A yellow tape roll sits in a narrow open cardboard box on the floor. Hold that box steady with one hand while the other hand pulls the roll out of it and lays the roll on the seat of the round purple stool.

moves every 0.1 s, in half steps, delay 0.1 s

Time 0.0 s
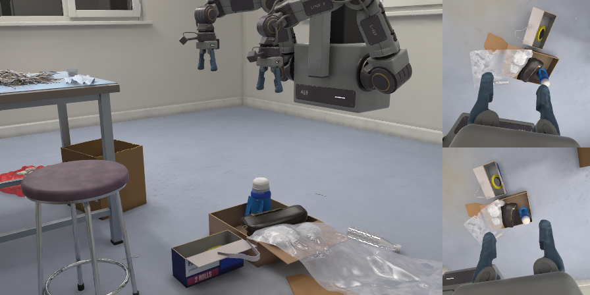C514 R486529652500600500444500583072e545470646 L535540587500600500444500583072e593471567

hold
Re505496508
Re510490518
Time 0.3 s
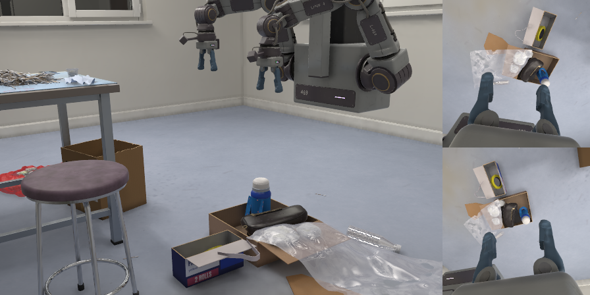C514 R486529652500600500444500583072e545470646 L535540587500600500444500583072e593471567

Re516486527
Re516484531
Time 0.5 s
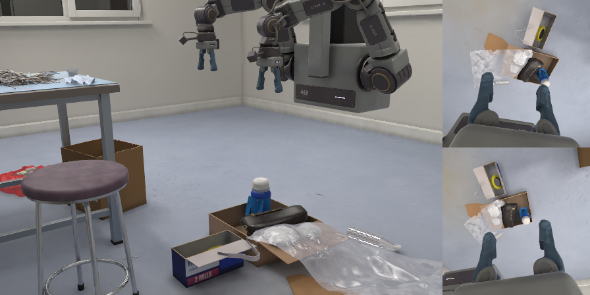C514 R486529652500600500444500583072e546469647 L535540587500600500444500583072e593471567

hold
hold
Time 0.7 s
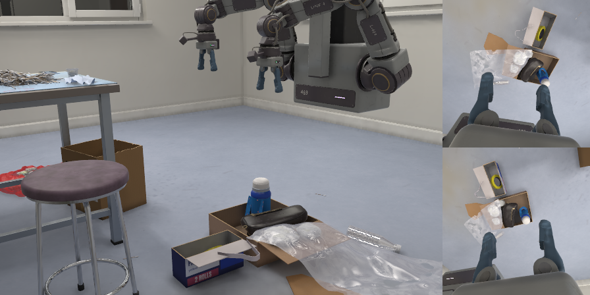C514 R486529652500600500444500583072e547468649 L535540587500600500444500583072e593471567

hold
hold
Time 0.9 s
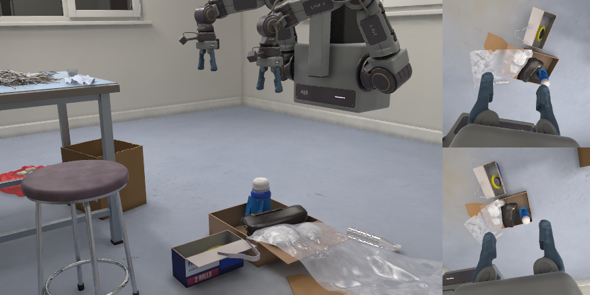C514 R486529652500600500444500583072e548467651 L535540587500600500444500583072e593471567

hold
B501500498
B503501492
B506501483
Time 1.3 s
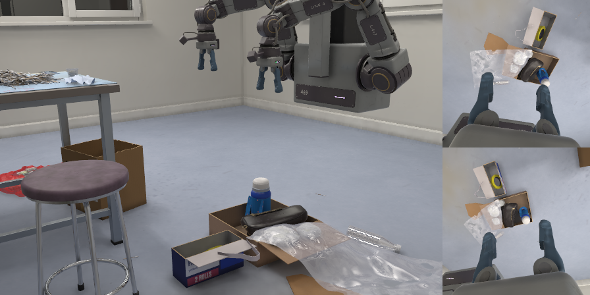C514 R486529652500600500444500583072e548467651 L535540587500600500444500583072e593471567

B510502474
B514503464
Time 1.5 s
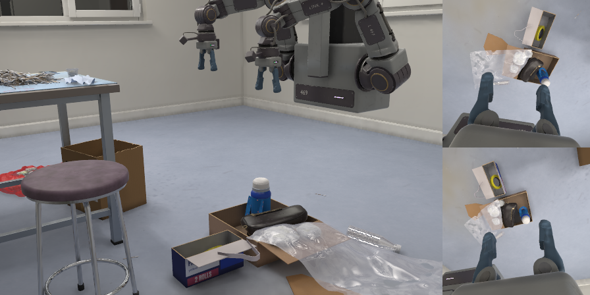C514 R486529654500600500446500584072e548467651 L533540588500600500446500584072e591471567

B517503455
B520503447
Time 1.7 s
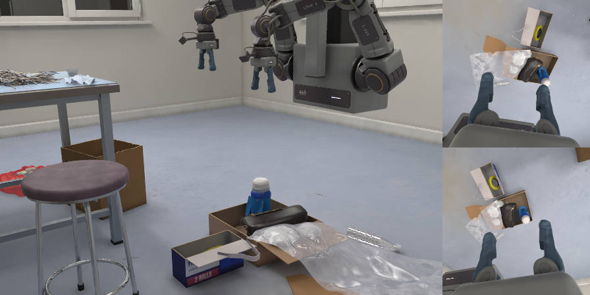C514 R486529657500600500450500587072e547467651 L529540589500600500450500587072e585471565

B523504441
B526504434
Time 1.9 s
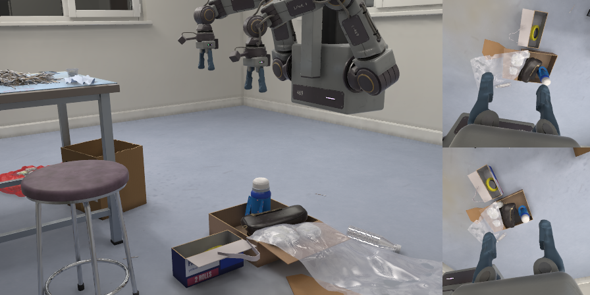C514 R485529663500600500457500590072e546467653 L523540591500600500457500590072e577471564

B528504429
B529504424
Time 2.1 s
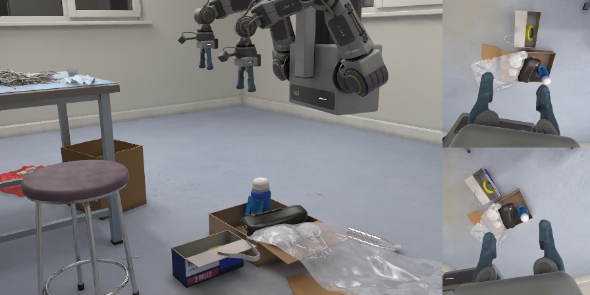C514 R485529670500600500466500594072e544467654 L516540595500600500466500594072e567471562

B530504421
B531504419
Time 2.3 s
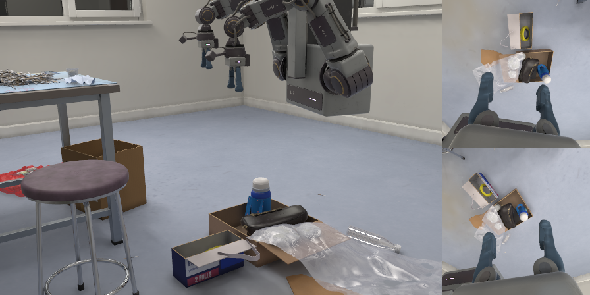C514 R485529676500600500474500597072e542467656 L510540599500600500474500596072e555471562

B532505418
B532505418
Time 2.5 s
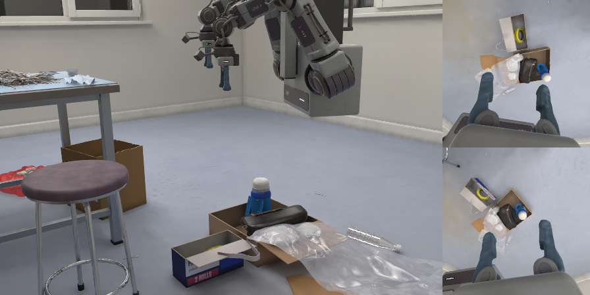C514 R487529688500600500489500599072e541467658 L500540607500600500489500599072e542471563

B531504420
B530504422
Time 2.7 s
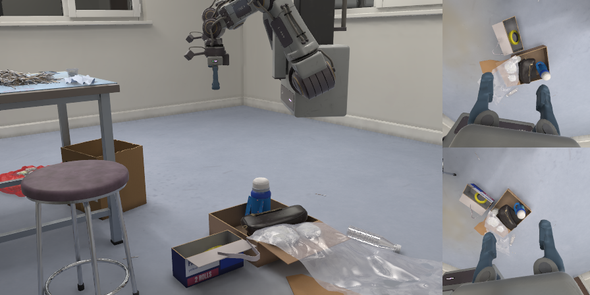C514 R490529696500600500501500600072e540467660 L492540615500600500501500600072e529471566

B528504426
B527504430
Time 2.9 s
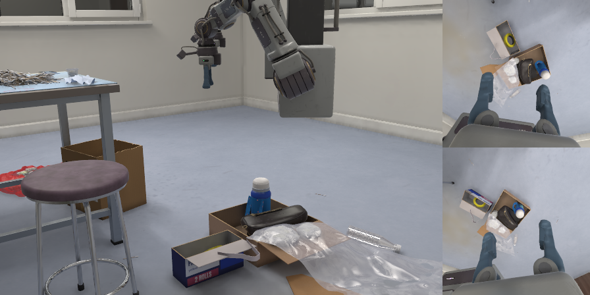C514 R493529704500600500513500599072e539467662 L486540623500600500513500599072e517471571

B525504436
B522504442
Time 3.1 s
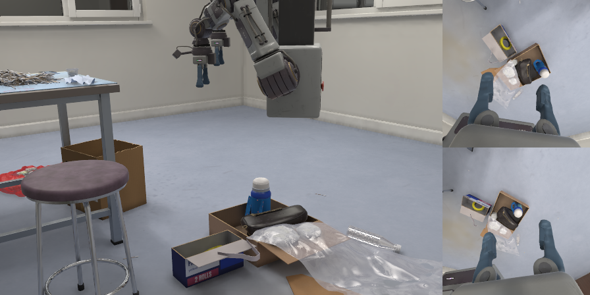C514 R498529711500600500523500597072e538467665 L482540632500600500523500597072e507471576

B519503450
B516502458
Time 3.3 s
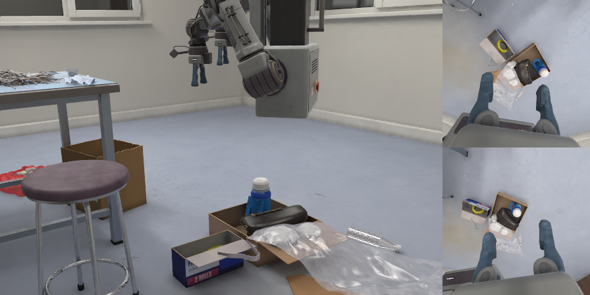C514 R500529715500600500530500595072e538467666 L480540637500600500530500595072e499471581

B513502467
B509502476
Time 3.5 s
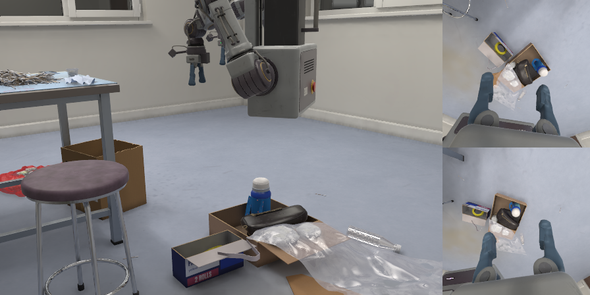C514 R504529719500600500537500593072e538467668 L477540643500600500537500593072e493471585

B505501485
hold
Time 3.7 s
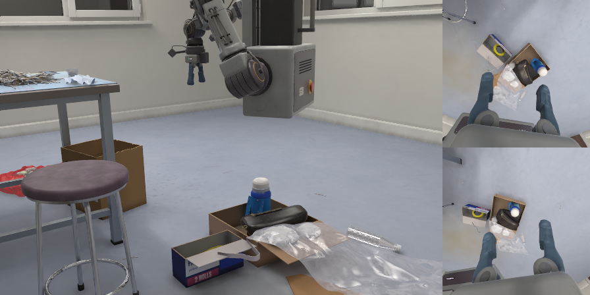C514 R507529723500600500542500591072e538467669 L476540647500600500542500591072e490471587

hold
hold
